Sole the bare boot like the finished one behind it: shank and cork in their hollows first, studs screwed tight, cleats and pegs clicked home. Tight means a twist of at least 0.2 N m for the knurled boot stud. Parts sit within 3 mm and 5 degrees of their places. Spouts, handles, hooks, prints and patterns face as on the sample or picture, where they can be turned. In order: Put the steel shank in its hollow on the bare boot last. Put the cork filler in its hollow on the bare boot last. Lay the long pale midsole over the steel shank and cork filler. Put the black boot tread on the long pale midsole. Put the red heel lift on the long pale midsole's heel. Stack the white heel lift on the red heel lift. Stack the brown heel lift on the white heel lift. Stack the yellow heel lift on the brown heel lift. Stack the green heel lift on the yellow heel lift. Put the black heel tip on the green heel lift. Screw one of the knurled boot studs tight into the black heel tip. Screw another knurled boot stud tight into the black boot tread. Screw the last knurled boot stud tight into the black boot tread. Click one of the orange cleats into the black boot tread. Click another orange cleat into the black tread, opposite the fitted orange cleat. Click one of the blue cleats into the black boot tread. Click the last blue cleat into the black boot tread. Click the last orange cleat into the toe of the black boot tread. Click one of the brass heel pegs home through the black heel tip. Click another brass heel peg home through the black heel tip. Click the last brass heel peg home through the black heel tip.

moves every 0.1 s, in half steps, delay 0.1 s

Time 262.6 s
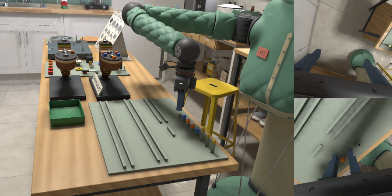C522 R539608492500600500529500596025e487537608 L601537365500600500456500590110e726495376

R535520483
R521512492
R510504498
hold
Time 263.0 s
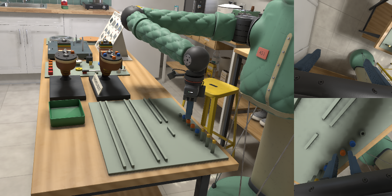C522 R545612488500600500527500596025e487541599 L601537366500600500456500590110e726495377

hold
hold
R501504501
R501510501
R501516501
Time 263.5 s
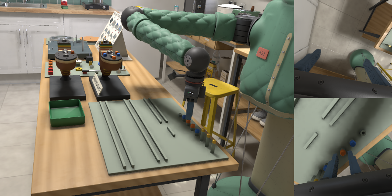C522 R545613488500600500527500596025e487541599 L601537366500600500456500590110e726495377

R500518503
R500516503
R500512503
hold
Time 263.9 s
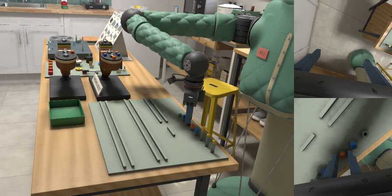C522 R545617488500600500527500596025e487544599 L601537366500600500456500590110e726495377

hold
R501496501499500501483
hold
hold
